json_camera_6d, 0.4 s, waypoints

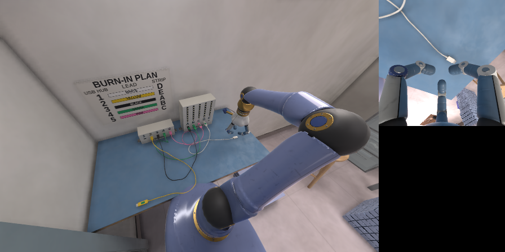R 266 35 735, 2 67 74, 93 -28 23, 29, tips 0 -23 133, 20 11 133, -20 11 133. Base. Camera 1419, 0 -69 -73
{"arm": {"position": [0.266, 0.035, 0.735], "rotation": [-0.359, -0.686, 0.633, 0.933, -0.280, 0.226], "gripper": 0.029, "thumb": [0.000, -0.023, 0.133], "index": [0.020, 0.011, 0.133], "middle": [-0.020, 0.011, 0.133]}, "base": [0.000, 0.000, 0.000]}

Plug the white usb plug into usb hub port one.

{"arm": {"position": [0.278, 0.035, 0.738], "rotation": [-0.327, -0.687, 0.649, 0.945, -0.257, 0.205], "gripper": 0.029, "thumb": [0.000, -0.022, 0.132], "index": [0.020, 0.012, 0.133], "middle": [-0.020, 0.012, 0.133]}, "base": [0.000, 0.000, 0.000]}
